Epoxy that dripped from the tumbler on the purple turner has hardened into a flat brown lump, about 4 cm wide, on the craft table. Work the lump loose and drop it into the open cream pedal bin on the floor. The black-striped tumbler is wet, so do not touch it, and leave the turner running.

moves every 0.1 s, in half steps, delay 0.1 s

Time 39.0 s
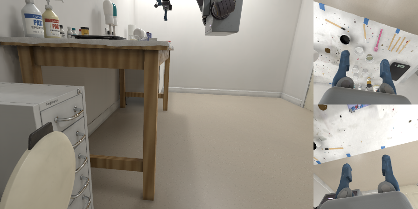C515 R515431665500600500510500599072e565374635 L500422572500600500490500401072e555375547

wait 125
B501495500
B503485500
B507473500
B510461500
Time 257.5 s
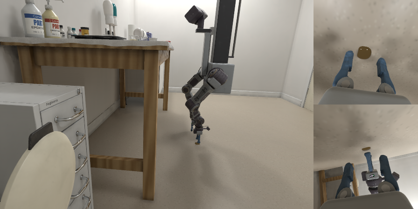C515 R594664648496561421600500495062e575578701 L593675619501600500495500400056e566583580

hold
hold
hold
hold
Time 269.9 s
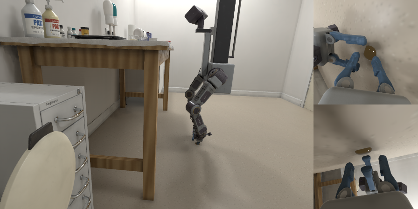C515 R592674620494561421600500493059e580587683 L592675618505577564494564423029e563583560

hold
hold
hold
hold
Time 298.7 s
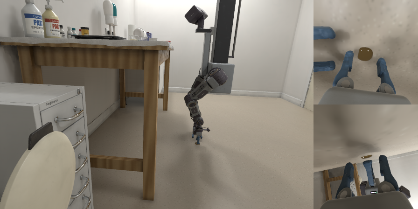C515 R595676636490557419599500487060e588589692 L592677619500600500488500401056e564578590

hold
hold
hold
hold
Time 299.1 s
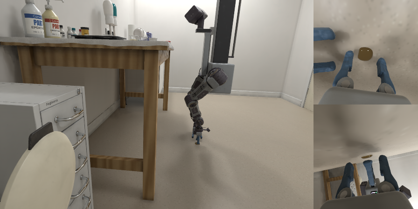C515 R594676636490557419599500487060e588589692 L592677619500600500488500401056e565578590

hold
hold
hold
hold
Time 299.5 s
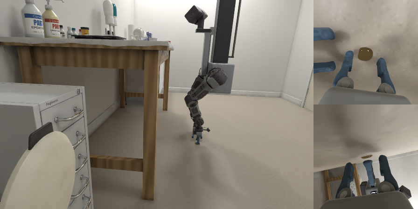C515 R595676636490557419599500487060e588589692 L592677619500600500488500401056e565578590

hold
hold
hold
hold
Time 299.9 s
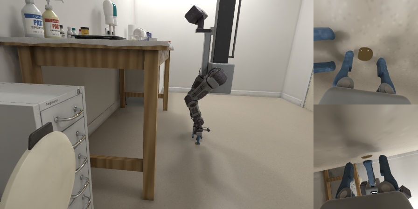C515 R595676636490557419599500487060e588589692 L592677619500600500488500401056e565578590

hold
hold
hold
hold
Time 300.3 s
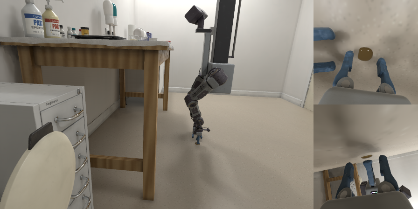C515 R595676636490557419599500487060e588589692 L592677619500600500488500401056e565578590

hold
hold
hold
hold
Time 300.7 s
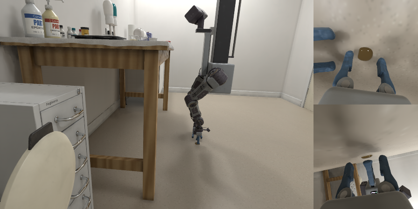C515 R595676636490557419599500487060e588589692 L592677619500600500488500401056e565578590

hold
hold
hold
hold
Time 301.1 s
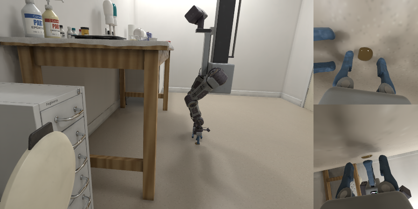C515 R595676636490557419599500487060e588589692 L592677619500600500488500401056e565578590

hold
hold
hold
hold
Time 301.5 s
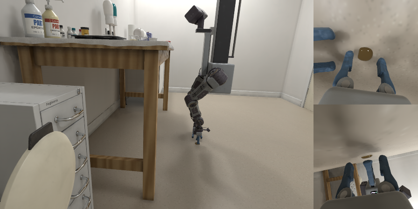C515 R595676636490557419599500487060e588589692 L592677619500600500488500401056e565578590

hold
hold
hold
hold
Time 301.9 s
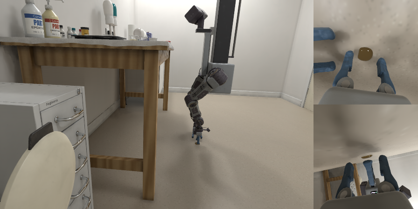C515 R595676636490557419599500487060e588589692 L592677619500600500488500401056e565578590

hold
hold
hold
hold
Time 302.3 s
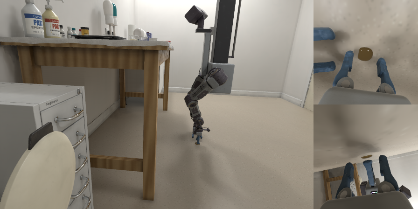C515 R595676636490557419599500487060e588589692 L592677619500600500488500401056e565578590

hold
hold
hold
hold
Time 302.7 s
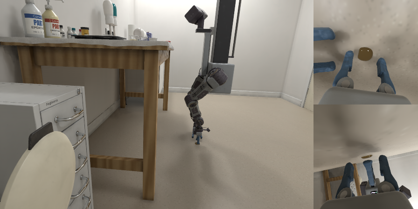C515 R595676636490557419599500487060e588589692 L592677619500600500488500401056e565578590

hold
hold
hold
hold
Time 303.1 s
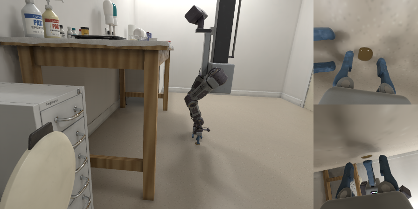C515 R595676636490557419599500487060e588589692 L592677619500600500488500401056e565578590

hold
hold
hold
hold
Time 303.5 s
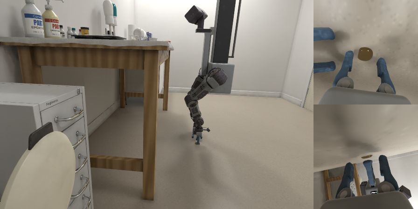C515 R595676636490557419599500487060e588589692 L592677619500600500488500401056e565578590

hold
hold
hold
hold
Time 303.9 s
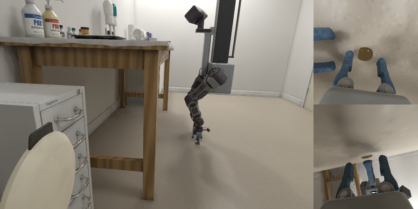C515 R595676636490557419599500487060e588589692 L592677619500600500488500401056e565578590

hold
hold
hold
hold
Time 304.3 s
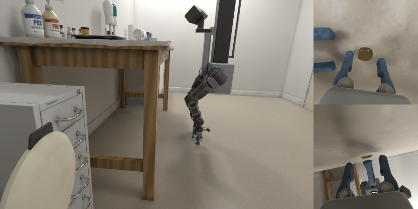C515 R595676636490557419599500487060e588589692 L592677619500600500488500401056e565578590

hold
hold
L500504500
L500508500e506508492
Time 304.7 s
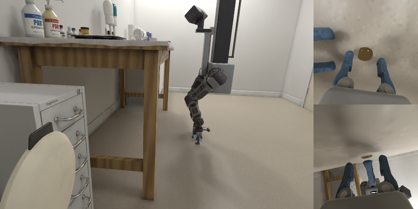C515 R595676636490557419599500487060e588589692 L592677619500600500488500401056e565578590

L498514499e510512489
L498518499500498500500e512514488
L498518499e512512492
L500518500
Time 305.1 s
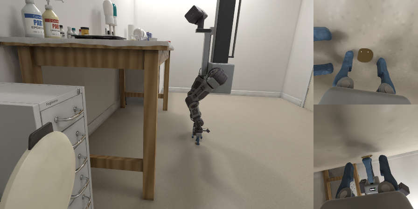C515 R595676636490557419599500487060e588589692 L592679619500600500489500401056e566580588

L500514500
hold
L498508499
hold
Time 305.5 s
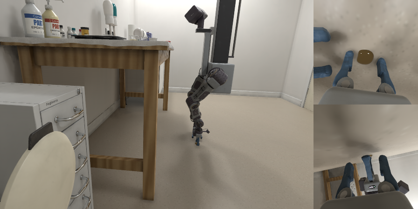C515 R594676636490557419599500487060e588589692 L592681619500600500489500401056e567581588

hold
hold
hold
R499500502 L498508499500500500490
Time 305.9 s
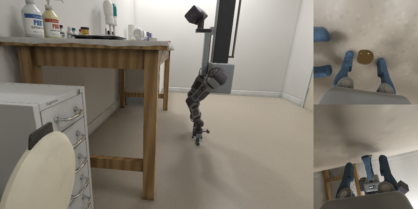C515 R595676636490557419599500487060e588589692 L592681619500600500489500401056e567581588

L498508499500500500490
L498508499500500500490
hold
hold
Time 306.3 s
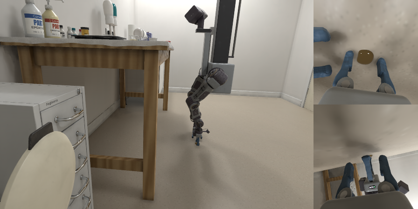C515 R594676636490557419599500487060e588589692 L592681619500600500489500401056e567581588

hold
hold
L499510502500500500480
L498510499
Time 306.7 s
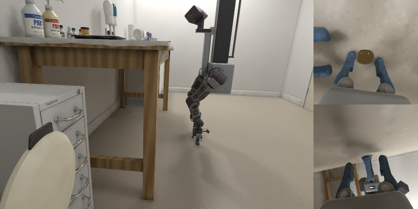C515 R594676636490557419599500487060e588589692 L592681619500600500489500401046e567581588

hold
hold
L501500503
hold
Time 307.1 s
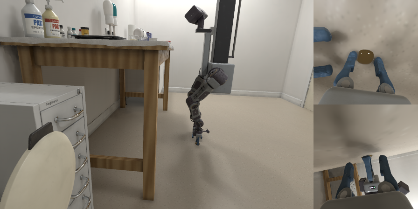C515 R594676636490557419599500487060e588589692 L592680620500600500489500401037e567581588

L500500500500500500492
hold
L500502500
hold
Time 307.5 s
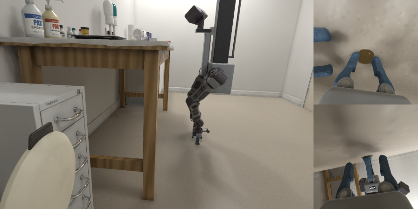C515 R594676636490557419599500487060e588589692 L592680620500600500489500401030e567581588

hold
L500508500
L499514497500500500507
hold
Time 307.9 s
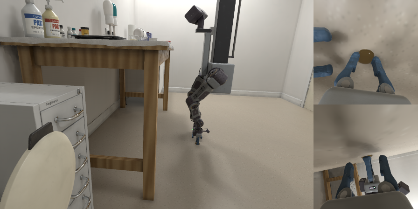C515 R594676636490557419599500487060e588589692 L592680620500600500489500401029e567581588

L499516497
hold
hold
hold
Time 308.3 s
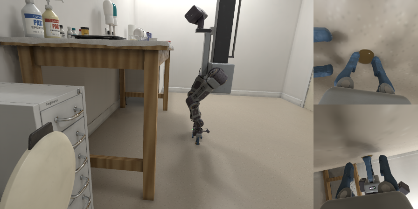C515 R594676636490557419599500487060e589589692 L592680620500600500489500401029e567581588

hold
hold
hold
R498502486 L499514497512500499500
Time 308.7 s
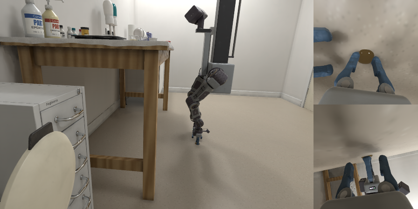C515 R594676636490557419599500487060e588589692 L592680620500600500489500401029e567581588

R496504470498500499500 L499510497524500496500
R494506451497498501500 L500506496537500495500
R492506446497498501500 L500504496545498494500
R493506444497498501500 L499500497551498495510
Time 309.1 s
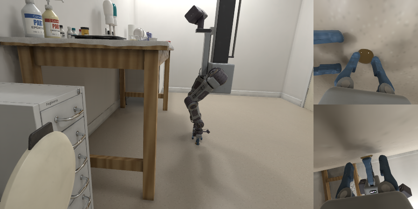C515 R594677630490556418599500488060e589590690 L592680619502599513489513401027e564580584

R493504448 L500498500552498493500
R495506454498500499500 L501498498552500493500
R495504463 L499498497542500495500
R501500503500500500500 L502500501498500499495
